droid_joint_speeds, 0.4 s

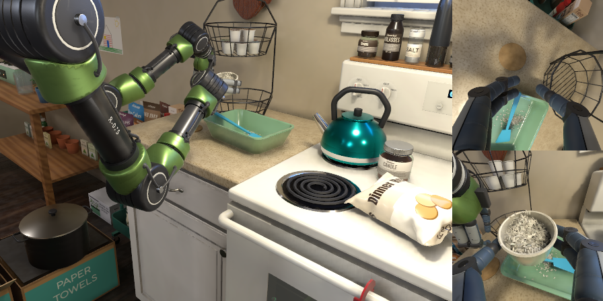R joints -16 21 100 51 -54 56, 738 40 1123, 94 26 -21, 26 -97 -3, 72, tips 0 -44 145, 12 46 147, -12 44 146. L joints -11 44 78 -32 -72 -162, 788 185 1081, 23 28 -93, 92 24 30, 26, tips 0 22 145, 12 -21 147, -12 -21 147. Torso joints 624. Camera -168 -792 1406, 68 62 -39, 67 -74 1

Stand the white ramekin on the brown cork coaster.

[-0.30, 0.23, -0.51, -0.09, 0.37, 0.01, 0.54, 0.000, 0.000, 0.000, 0.000, 0.000, 0.000, 0.000, 0.000, 0.000, 0.29, 0.38, -0.37, -0.04, -0.22, -0.03, 0.80, 0.000, 0.000, 0.000, 0.000, 0.000, 0.000, 0.000, 0.000, 0.000, 0.000]
